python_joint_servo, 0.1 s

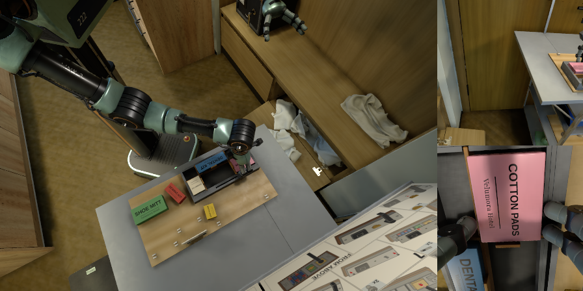R joints 31 -4 59 -3 -89 49, 576 -198 60, 0 1 -100, 69 -72 0, 60, tips 0 -39 145, 12 38 146, -12 38 146. L joints 21 28 67 103 -67 8, 636 269 257, 55 -81 -20, -82 -57 6, 126, tips 0 75 145, 12 -74 147, -12 -74 147. Torso joints 890. Base. Camera 602 -469 830, -14 38 -91, 96 26 -4
right.servo_j([0.533, -0.073, 1.025, -0.057, -1.556, 0.849])
right.gripper.move(0.060)
right.move_thumb(0.000, -0.039, 0.145)
right.move_index(0.012, 0.038, 0.146)
right.move_middle(-0.012, 0.038, 0.146)
left.servo_j([0.358, 0.488, 1.167, 1.804, -1.173, 0.145])
left.gripper.move(0.126)
left.move_thumb(0.000, 0.075, 0.145)
left.move_index(0.012, -0.074, 0.147)
left.move_middle(-0.012, -0.074, 0.147)
torso.move(0.890)
base.move(0.000, 0.000, 0.000)

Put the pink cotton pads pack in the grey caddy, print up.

right.gripper.move(0.065)
right.move_thumb(0.000, -0.042, 0.145)
right.move_index(0.012, 0.040, 0.146)
right.move_middle(-0.012, 0.040, 0.146)
